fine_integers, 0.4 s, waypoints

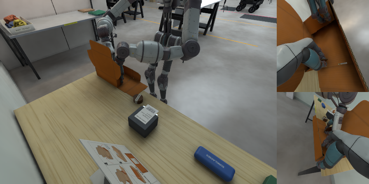R 571 -104 61, 7 2 -100, 44 90 5, 72, tips 22 12 153, 30 103 155, 6 106 154. L 667 101 23, 7 35 -94, -34 89 30, 0, tips 23 -45 153, 30 -63 152, 5 -61 152. Base. Camera 1155 769 643, -53 -52 -67, -69 73 -2
57084,-10416,6149,7005,30025,601,7184,2151,1249,15324,3027,10301,15464,581,10646,15447,66723,10052,2319,-4890,29295,5062,0,2335,-4482,15338,2979,-6294,15214,545,-6122,15237,0,0,0

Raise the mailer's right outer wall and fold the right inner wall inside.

58314,-10749,4856,2980,30828,2899,6359,2146,1866,15324,2929,9992,15464,584,10503,15452,66561,10249,1141,-4803,29227,5413,0,2567,-7747,14014,2898,-4839,14567,626,-5518,14884,0,11,0
